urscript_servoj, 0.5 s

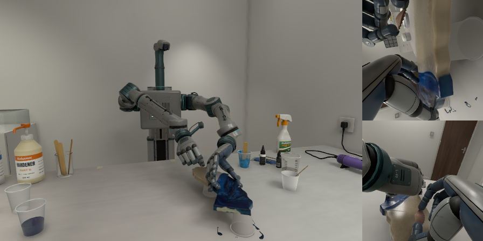R joints 106 -7 45 59 43 38 -59, 743 125 90, 39 41 -82, 91 -27 30, 12, tips 16 17 107, 22 53 108, 6 36 87, -9 31 78, -19 32 71. L joints 90 19 61 33 -10 -24 -116, 847 179 71, 78 21 -59, -26 97 0, 71, tips 13 -11 126, 21 -105 118, 3 -89 124, -13 -106 119, -28 -102 98. Torso joints 685. Camera 1411 -28 342, -98 12 -13, 12 99 -1
servoj([1.8459, -0.1140, 0.7929, 1.0301, 0.7433, 0.6702, -1.0366]) # right
rq_move(221) # right
set_thumb([0.016, 0.017, 0.107]) # right
set_index([0.022, 0.053, 0.108]) # right
set_middle([0.006, 0.036, 0.087]) # right
set_ring([-0.009, 0.031, 0.078]) # right
set_little([-0.019, 0.032, 0.071]) # right
servoj([1.5642, 0.3270, 1.0704, 0.5677, -0.1733, -0.4192, -2.0246]) # left
rq_move(62) # left
set_thumb([0.013, -0.011, 0.126]) # left
set_index([0.021, -0.105, 0.118]) # left
set_middle([0.003, -0.089, 0.124]) # left
set_ring([-0.013, -0.106, 0.119]) # left
set_little([-0.028, -0.102, 0.098]) # left
set_torso([0.685])

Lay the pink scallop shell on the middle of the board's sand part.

servoj([1.8080, -0.1397, 0.7886, 0.9739, 0.7495, 0.6583, -1.0459]) # right
rq_move(255) # right
set_thumb([0.017, 0.019, 0.106]) # right
set_index([0.021, 0.047, 0.104]) # right
set_middle([0.006, 0.036, 0.086]) # right
set_little([-0.018, 0.032, 0.071]) # right
servoj([1.5615, 0.3223, 1.0699, 0.5591, -0.1734, -0.4237, -2.0247]) # left
rq_move(102) # left
set_thumb([0.013, -0.020, 0.126]) # left
set_index([0.021, -0.103, 0.119]) # left
set_middle([0.003, -0.085, 0.124]) # left
